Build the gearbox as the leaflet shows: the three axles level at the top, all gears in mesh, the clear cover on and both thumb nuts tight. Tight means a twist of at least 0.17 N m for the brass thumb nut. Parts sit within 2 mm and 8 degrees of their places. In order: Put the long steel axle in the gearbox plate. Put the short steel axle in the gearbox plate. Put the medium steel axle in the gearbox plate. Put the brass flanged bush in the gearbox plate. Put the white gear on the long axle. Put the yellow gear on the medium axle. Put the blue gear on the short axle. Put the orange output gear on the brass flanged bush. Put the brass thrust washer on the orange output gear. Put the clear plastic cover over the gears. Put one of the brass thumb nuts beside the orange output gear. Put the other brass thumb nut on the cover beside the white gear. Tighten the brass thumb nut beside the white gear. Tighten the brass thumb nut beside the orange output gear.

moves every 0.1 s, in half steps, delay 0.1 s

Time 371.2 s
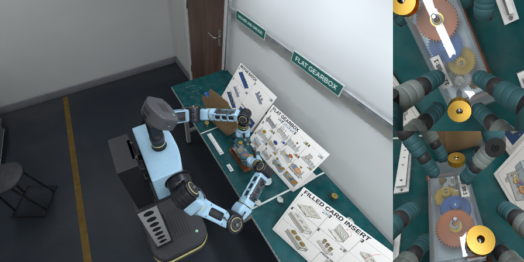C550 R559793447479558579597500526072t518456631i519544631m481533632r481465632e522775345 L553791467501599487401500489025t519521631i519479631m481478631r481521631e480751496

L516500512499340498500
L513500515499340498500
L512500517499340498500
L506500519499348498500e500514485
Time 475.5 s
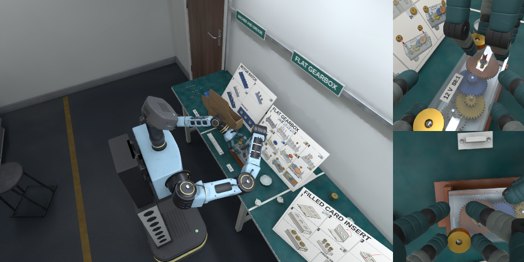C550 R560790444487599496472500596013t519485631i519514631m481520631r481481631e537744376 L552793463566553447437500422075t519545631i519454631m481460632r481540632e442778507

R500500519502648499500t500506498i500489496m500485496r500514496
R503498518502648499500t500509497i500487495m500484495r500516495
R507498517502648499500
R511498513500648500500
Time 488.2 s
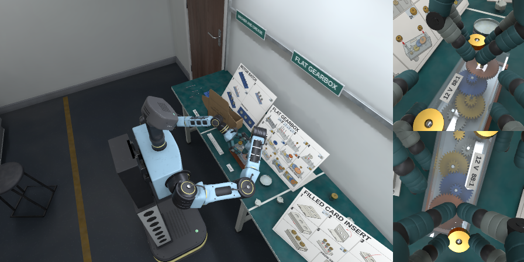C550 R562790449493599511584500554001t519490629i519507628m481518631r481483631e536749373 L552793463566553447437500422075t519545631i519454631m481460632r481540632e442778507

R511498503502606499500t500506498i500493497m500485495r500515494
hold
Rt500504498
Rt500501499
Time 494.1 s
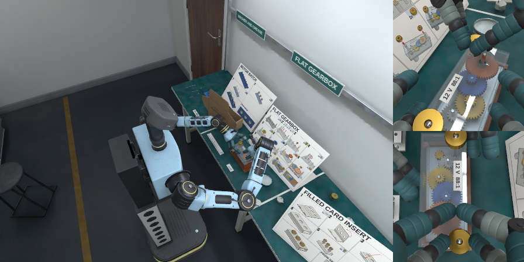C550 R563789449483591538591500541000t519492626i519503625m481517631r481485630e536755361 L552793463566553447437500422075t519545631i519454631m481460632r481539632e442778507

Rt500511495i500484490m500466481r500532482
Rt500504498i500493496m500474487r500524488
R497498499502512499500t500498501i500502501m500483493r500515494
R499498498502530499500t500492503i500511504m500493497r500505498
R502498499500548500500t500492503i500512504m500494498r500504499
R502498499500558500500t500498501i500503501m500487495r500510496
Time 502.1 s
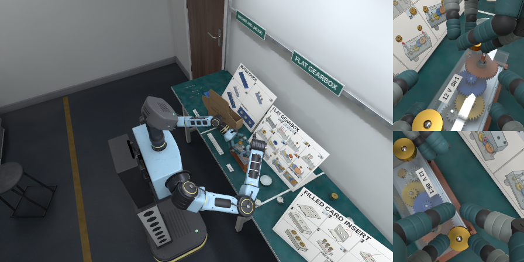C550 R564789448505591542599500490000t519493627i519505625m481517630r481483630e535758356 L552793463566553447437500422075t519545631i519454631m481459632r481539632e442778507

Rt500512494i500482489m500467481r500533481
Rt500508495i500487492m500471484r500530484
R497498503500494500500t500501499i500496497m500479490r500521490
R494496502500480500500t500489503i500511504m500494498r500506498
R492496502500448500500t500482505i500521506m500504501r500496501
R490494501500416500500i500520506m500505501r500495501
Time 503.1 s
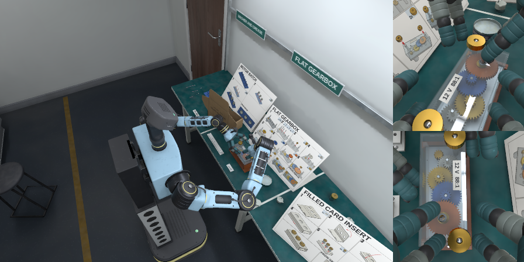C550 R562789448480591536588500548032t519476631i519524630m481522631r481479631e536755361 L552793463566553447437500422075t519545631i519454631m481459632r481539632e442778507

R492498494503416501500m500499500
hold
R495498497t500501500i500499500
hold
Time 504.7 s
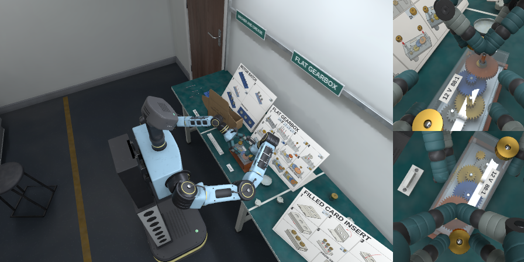C550 R561789447466591525558500581000t519493627i519504626m481518631r481484631e537750371 L552793463566553447437500422075t519545631i519454631m481459632r481539632e442778507

Rt500504498i500493496m500478490r500522490
Rt500497501i500503501m500487496r500512496
Rt500492503i500510504m500495499r500504499
hold
R497498497500502500500t500501499i500498499m500485494r500515494
R497498499500518500500t500514492i500480488m500470485r500529485
R498498501500536500500t500522487i500469478m500460475r500539475
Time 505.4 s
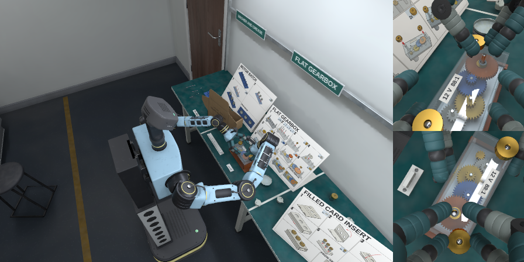C550 R561789447466591525559500581008t519487630i519511629m481519631r481483631e537750371 L552793463566553447437500422075t519545631i519454631m481459632r481539632e442778507

R500498500500552500500t500517491i500476483
R501500502500560500500t500510495i500484490m500467482r500532482e500516460
R503498501502564499500t500504499i500493496m500476489r500523489
R501498502502562499500t500498501i500502501m500485494r500514495
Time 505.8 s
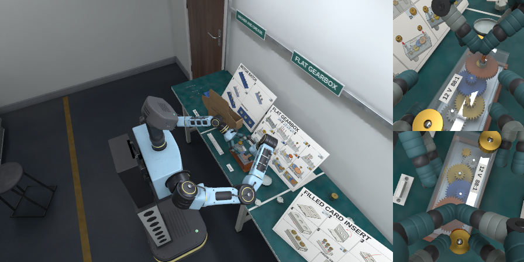C550 R562789448473591531575500566000t519493626i519503625m481517631r481485630e537752366 L552793463566553447437500422075t519545631i519454631m481459632r481539632e442778507

R502498499503546501500t500491503i500511504m500495498r500503499
R499498498501528502500t500492503i500511504
Rt500497501i500504501m500490496r500508497
Rt500512495i500485492m500474488r500524489
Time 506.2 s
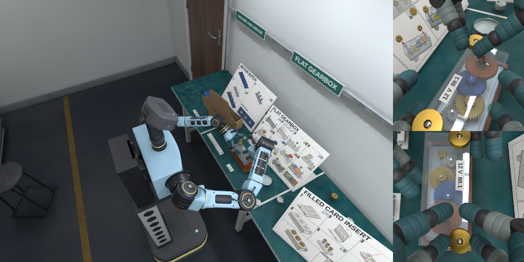C550 R562789448482591538590500543008t519486629i519511628m481519631r481484631e536754361 L552793463566553447437500422075t519545631i519454631m481459632r481539632e442778507

Rt500522488i500470481m500462478r500536478
R497498499t500520489i500472482m500461476r500537477
Rt500512493i500482488m500464479r500533480
Rt500506497i500490495m500472486r500525487
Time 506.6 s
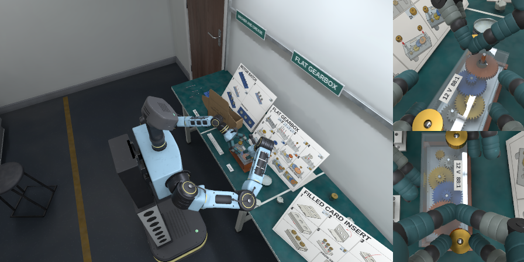C550 R562789449482591538591500541000t519492626i519503625m481518631r481485630e536754361 L552793463566553447437500422075t519545631i519454631m481459632r481539632e442778507

Rt500500501i500499500m500481492r500517493
Rt500493503i500508504m500491497r500507498
R499498498502512499500t500491503i500512504m500495498r500503499
R500498500502532499500i500511504m500495499
R502500499500550500500t500507497i500492496m500479492r500519492
R502500499500560500500t500519490i500474484m500465481r500533481
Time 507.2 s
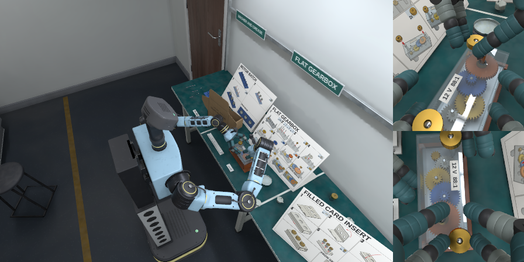C550 R563789449486591540594500533013t519484630i519513629m481519631r481484631e536755360 L552793463566553447437500422075t519545631i519454631m481459632r481539632e442778507

R502498499500562500500t500523488i500469479m500460475r500538476
R504498499502564499500t500515492i500478485
R501498504502552499500t500508496i500487492m500470483r500529484
R499498504502534499500t500502500i500496498m500479491r500520491
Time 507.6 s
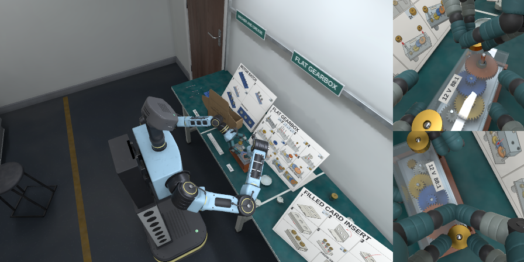C550 R564789448500591542600500501000t519493626i519503624m481516630r481485630e535757357 L552793463566553447437500422075t519545631i519454631m481459632r481539632e442778507

Rt500495502i500505502m500489496r500511496
Rt500490504i500513505m500497499r500503499
hold
Rt500501500i500500501m500488495r500512496
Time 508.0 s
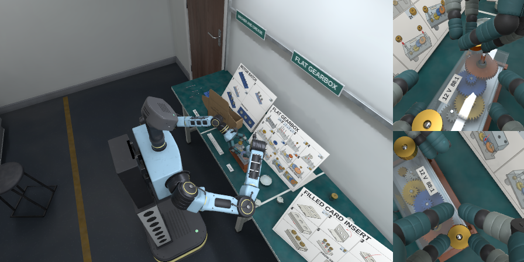C550 R564789448504591542600500490011t519485630i519512628m481518631r481483631e535758356 L552793463566553447437500422075t519545631i519454631m481459632r481539632e442778507

Rt500515493i500481490m500473487r500527487
Rt500524487i500468479m500462476r500538476
Rt500518490i500473482
Rt500510495i500484490m500467481r500533481
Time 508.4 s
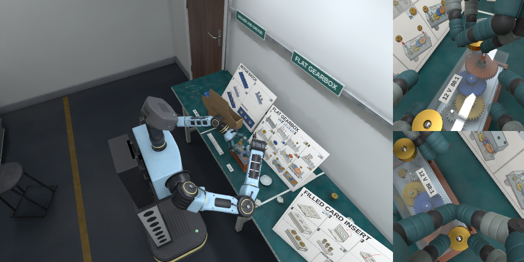C550 R564789448504591542599500490000t519493626i519503624m481517630r481484630e535758356 L552793463566553447437500422075t519545631i519454631m481459632r481539632e442778507

Rt500507497i500488493m500471485r500529485
R497498503500494500500t500500499i500497498m500479490r500521490
R497496503499480498500t500490503i500511504m500494498r500506498
R492496502499448498500t500483505i500521507m500503501r500496501
R490494501499416498500i500520506m500504501r500495501
R487494500500392500500m500504500r500495500
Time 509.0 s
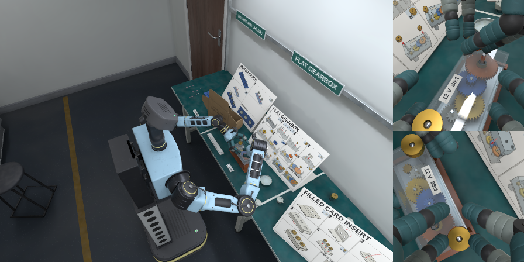C550 R564789448499591542600500504018t519481630i519515629m481519631r481482631e535757356 L552793463566553447437500422075t519545631i519454631m481459632r481539632e442778507

R486496496500380500500t500498500i500505501m500503500r500497500
R487498493501376502500t500501500m500501500r500499500
R487500492501384502500i500499500
R490498495501416502500m500499500r500501500
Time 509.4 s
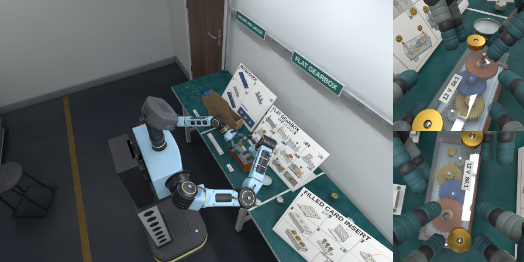C550 R562789448474591533579500562031t519477631i519524631m481522631r481478631e537753364 L552793463566553447437500422075t519545631i519454631m481459632r481539632e442778507

R492498496t500501500
Rt500501500i500499500
hold
Rt500501500
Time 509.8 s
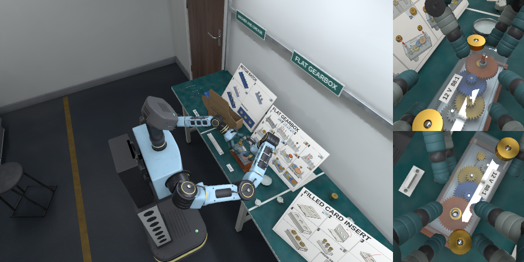C550 R561789447465591524558500581029t519478631i519523631m481521631r481479631e537750371 L552793463566553447437500422075t519545631i519454631m481459632r481539632e442778507

R497498497502498499500t500501500i500499500
hold
hold
hold
Rt500505500i500494500r500505500
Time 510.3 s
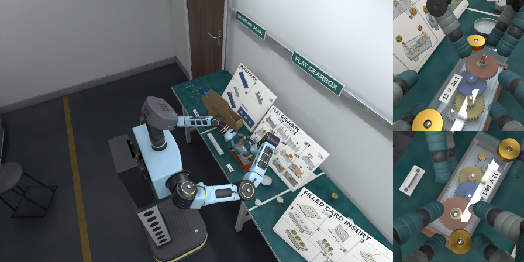C550 R561789447465590525557500582027t519479631i519522631m481522631r481479631e537750371 L552793463566553447437500422075t519545631i519454631m481459632r481539632e442778507

R497500499499502498500i500490500
Rt500505500i500494500r500505500
Rt500505500i500496500r500505500
R499500498500502500500t500501500i500499500m500498500r500502500
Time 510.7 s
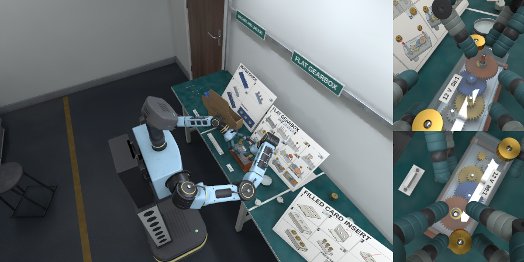C550 R561789447466591525558500582014t519484631i519514631m481522631r481483631e537750371 L552793463566553447437500422075t519545631i519454631m481459632r481539632e442778507

Rt500506497i500490496m500488496r500512495
Rt500514493i500477489m500474489r500525488
R497498499t500522487i500467478m500463479r500536477
R497498499t500518489m500462477r500538475
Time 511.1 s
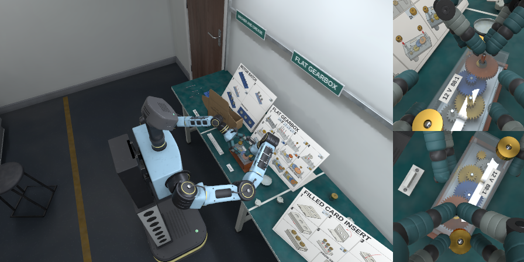C550 R561789447466591525558500581000t519492628i519504627m481519631r481484631e537750371 L552793463566553447437500422075t519545631i519454631m481459632r481539632e442778507

Rt500511494i500483489m500469484r500531483
Rt500504498i500492495m500478490r500522489
Rt500498501i500501500m500488496r500513495
Rt500492503i500510504m500497499r500504499
Ri500510503
R498498501500514500500t500496501i500506502m500494498r500506498
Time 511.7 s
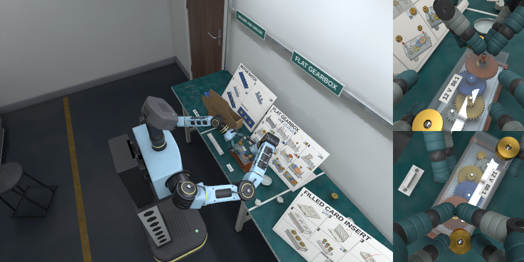C550 R561789447466591525558500581003t519488629i519507628m481520631r481483631e537750371 L552793463566553447437500422075t519545631i519454631m481459632r481539632e442778507

R501498502500532500500t500510496i500487493m500478492r500522490e502504479
R501498502500550500500t500520490i500472483m500465482r500535480
R501498502500560500500t500521488i500470479m500462477r500538475
R503498501502564499500t500515492i500479485m500464479r500537477
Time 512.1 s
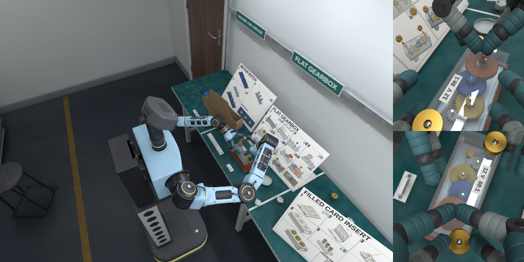C550 R562789448472591531574500567000t519493627i519502625m481518630r481485631e537751366 L552793463566553447437500422075t519545631i519454631m481459632r481539632e442778507

R503498501502564499500t500508496i500487492m500472486r500529484
R502498499502550499500t500502499i500496497m500481492r500520491
R500498500t500495502i500505502m500491497r500511496
Rt500491503i500512504m500498499r500503499
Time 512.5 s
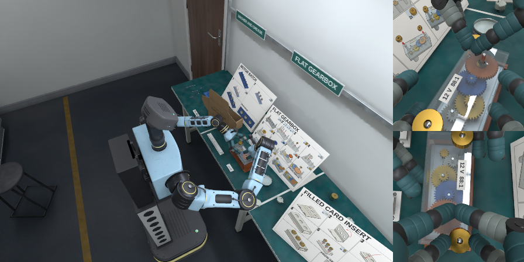C550 R562789448482591538589500545000t519491627i519503625m481518631r481485630e537754362 L552793463566553447437500422075t519545631i519454631m481459632r481539632e442778507

R498498501500506500500i500511504
Rt500502499i500498499m500487495r500513495
Rt500515493i500480489m500472487r500528486
Rt500523488i500468479m500462478r500538476
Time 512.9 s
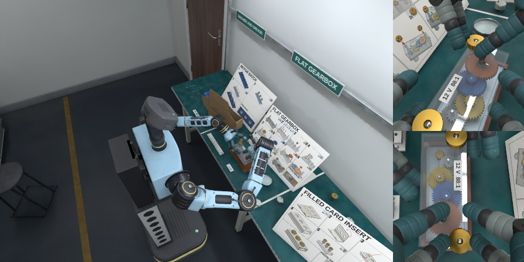C550 R562789449483591538591500541007t519487629i519510628m481519630r481484630e536754361 L552793463566553447437500422075t519545631i519454631m481459632r481539632e442778507

R497498499i500475483m500463478r500537476
Rt500511494i500484490m500469483r500531481
Rt500505498i500493496m500477489r500523488
R499498498500510500500t500498501i500502501m500487495r500514494
R500498500500528500500t500492504i500511505m500497499r500504499
R502498499500546500500t500491503i500512505m500498499r500503499
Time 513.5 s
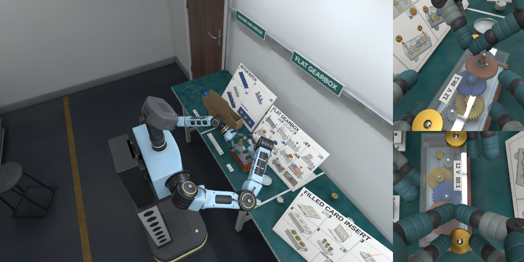C550 R563789449483591539591500540000t519491627i519503625m481518630r481485630e536754361 L552793463566553447437500422075t519545631i519454631m481459632r481539632e442778507

R502498499500556500500t500497501i500505502m500492497r500509497
R504498499502562499500t500511495i500485492m500476490r500524489
R504498501502564499500t500522488i500470480m500464479r500536478
R503498501502556499500t500520489i500472481m500463478r500537476
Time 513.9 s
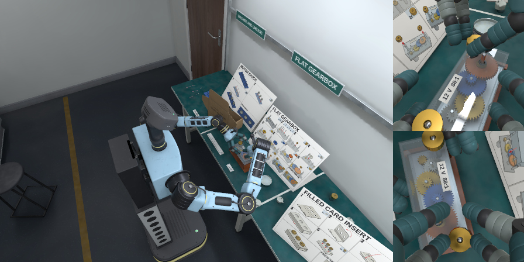C550 R564789448494591541599500515005t519487629i519509627m481519630r481484630e536756358 L552793463566553447437500422075t519545631i519454631m481459632r481539632e442778507

R501498504502538499500t500513493i500482488m500467481r500535479
Rt500507497i500490494m500476488r500527486
Rt500501500i500499499m500485494r500518492
Rt500494502i500508503m500499500r500504499
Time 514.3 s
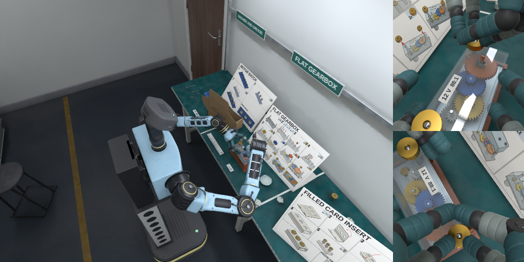C550 R564788448504591542600500490000t519492627i519502624m481511628r481490628e535757356 L552793463566553447437500422075t519545631i519454631m481459632r481538632e442778507

Rt500491503i500512505m500505502r500499501
Rt500492503
Rt500505498i500493497m500491497r500512495
Rt500512495i500484492m500486494r500517492
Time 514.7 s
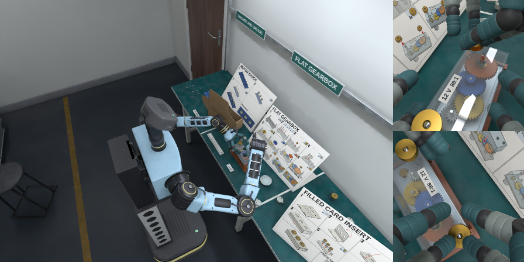C550 R564788448505591542599500490011t519484629i519512628m481512628r481489628e535757356 L552793463566553447437500422075t519545631i519454631m481459632r481538632e442778507

Rt500513495i500482492m500485494r500518492
Rm500484493r500519491
Rt500501500i500498500m500492497r500511496
Rt500494503i500508504m500502501r500502500
Rt500493503i500510504m500504502r500499501
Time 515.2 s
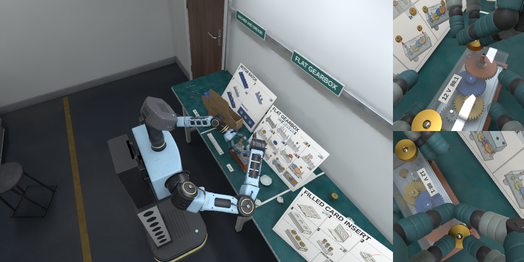C550 R564788448505591542599500490000t519491627i519503625m481512628r481489628e535757356 L552793463566553447437500422075t519545631i519454631m481459632r481538632e442778507

hold
Rt500501500i500499500m500498500r500505499
R499506504t500501500i500499500m500501501r500501500
R499504504t500496501i500506502m500505503r500495502
R499504504500498500500t500492502i500512503m500509503r500490503
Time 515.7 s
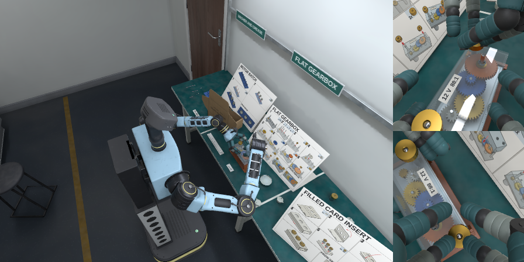C550 R564788448505591542599500490007t519487630i519510628m481512628r481489628e535757356 L552793463566553447437500422075t519545631i519454631m481459632r481538632e442778507

Rm500510503r500489502
Rm500511503r500488503
R496504501502498499500r500487503
R494504502i500501500m500501500r500486504
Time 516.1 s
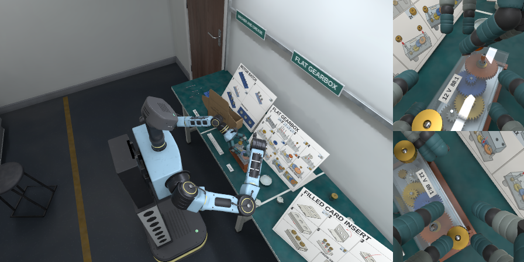C550 R565788448504591541600500490025t519479631i519521631m481521631r481487628e535757356 L552793463566553447437500422075t519545631i519454631m481459632r481538632e442778507

Rr500486504
Rm500499500r500497501
Rr500503500
R497498499500498500500r500505499
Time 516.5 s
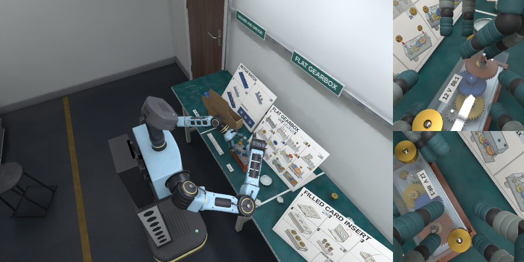C550 R564789449504591542600500491026t519479632i519521631m481521631r481475632e535757356 L552793463566553447437500422075t519545631i519454631m481459632r481539632e442778507

R497500499500494500500
R496500499500482500500
R493500498500452500500
R491498497500420500500r500501500
